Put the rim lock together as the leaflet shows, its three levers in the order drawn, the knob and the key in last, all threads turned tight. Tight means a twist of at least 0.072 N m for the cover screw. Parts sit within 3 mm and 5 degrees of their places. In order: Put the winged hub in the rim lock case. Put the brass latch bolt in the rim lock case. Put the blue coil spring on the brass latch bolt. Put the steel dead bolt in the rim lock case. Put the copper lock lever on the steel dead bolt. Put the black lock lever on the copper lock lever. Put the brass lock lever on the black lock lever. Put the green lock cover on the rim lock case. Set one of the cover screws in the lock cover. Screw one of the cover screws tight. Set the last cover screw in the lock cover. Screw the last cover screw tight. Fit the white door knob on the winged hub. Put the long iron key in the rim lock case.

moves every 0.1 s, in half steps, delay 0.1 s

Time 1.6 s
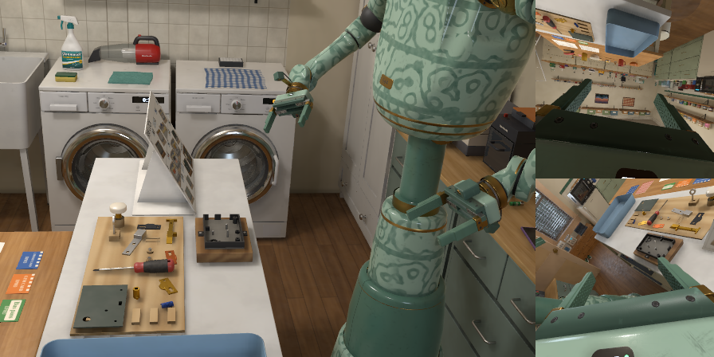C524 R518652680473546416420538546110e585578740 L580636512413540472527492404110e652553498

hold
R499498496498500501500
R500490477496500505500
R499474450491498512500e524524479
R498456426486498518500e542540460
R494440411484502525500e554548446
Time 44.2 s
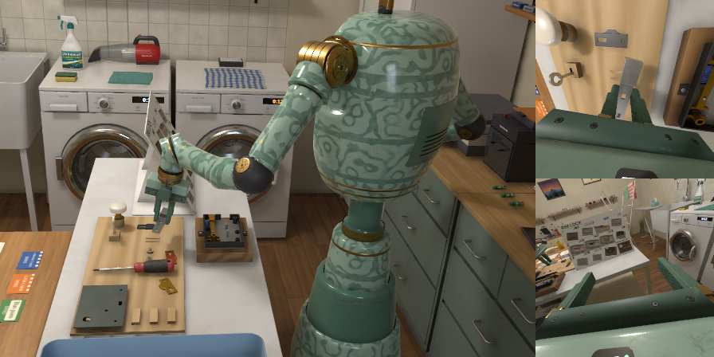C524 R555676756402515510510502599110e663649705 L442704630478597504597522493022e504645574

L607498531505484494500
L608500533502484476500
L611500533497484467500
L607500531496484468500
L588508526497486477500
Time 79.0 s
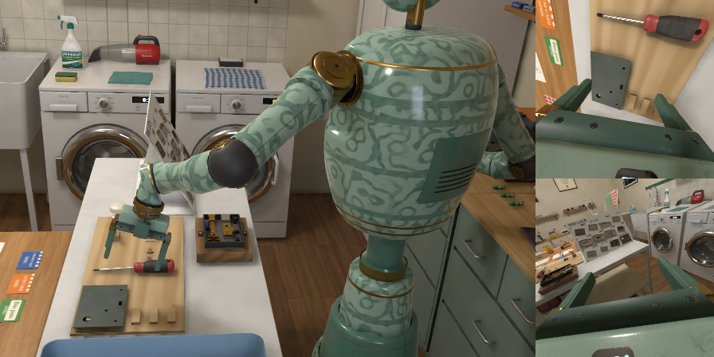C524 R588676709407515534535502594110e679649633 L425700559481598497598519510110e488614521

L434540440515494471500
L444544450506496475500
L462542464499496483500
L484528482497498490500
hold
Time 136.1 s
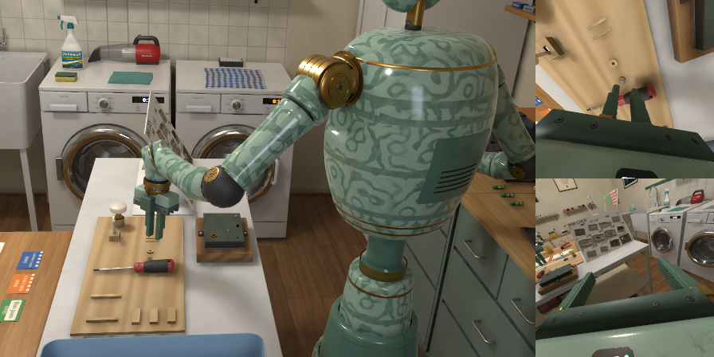C524 R588676709407515534535502594110e680649633 L434706604497600497590502457020e484641552

L490532490508486497500
hold
L500500500
L500498500500500500500
L500500500
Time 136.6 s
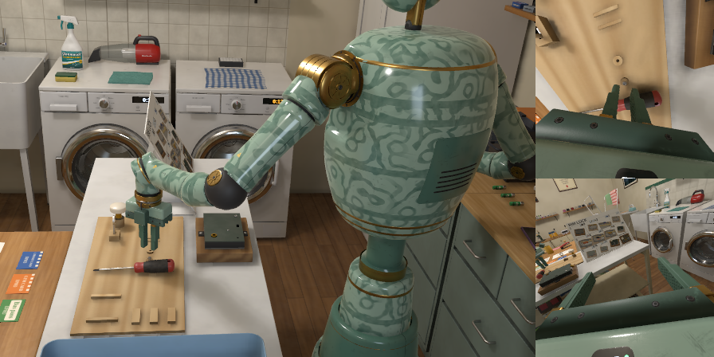C524 R588676710407515534535502594110e679649633 L433710602499600500593501463020e485642553

hold
hold
hold
hold
hold
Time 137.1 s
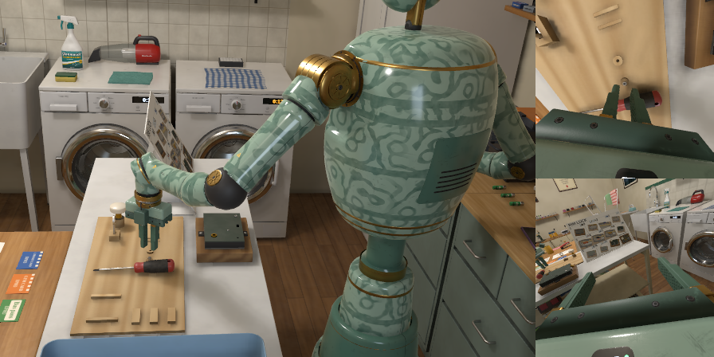C524 R588676709407515534535502594110e679649633 L433710602499600500593501463020e485642553

hold
hold
hold
hold
hold
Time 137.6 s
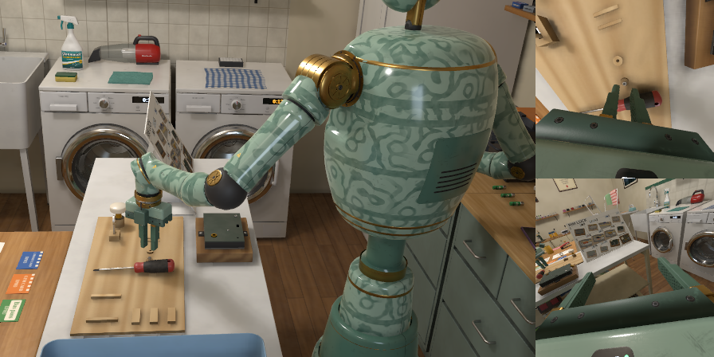C524 R588676709407515534535502594110e679649633 L433710602499600500593501463020e485642553

hold
hold
hold
hold
hold
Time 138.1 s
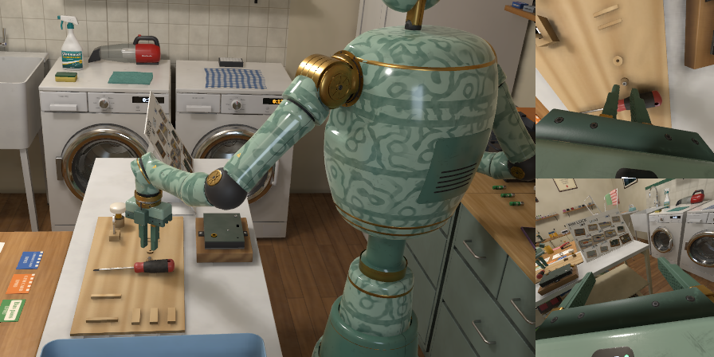C524 R588676709407515534535502594110e679649633 L433710602499600500593501463020e485642553

hold
hold
L500514500
L500528503
L500532503
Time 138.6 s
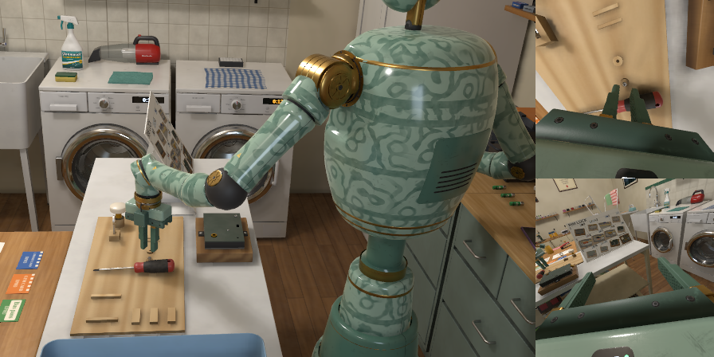C524 R588676709407515534535502594110e679649633 L433713603499600500593501463020e485643554

L500528500501500502500
L502524499
L502518499
L500510500
hold
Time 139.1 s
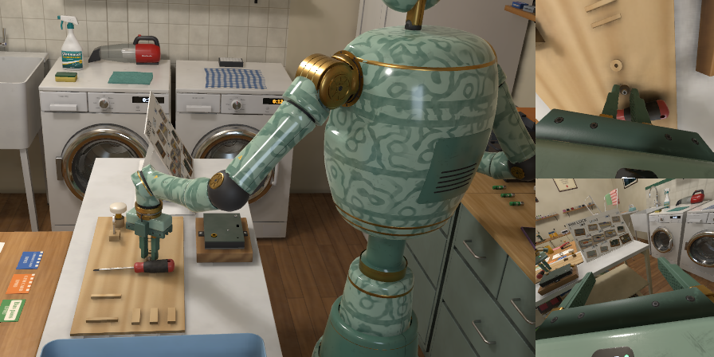C524 R588676709407515534535502594110e680649633 L433719603499600501593502463020e486644556

hold
L500498500500500500493
hold
L500498500500500500494
L500500500500500500495
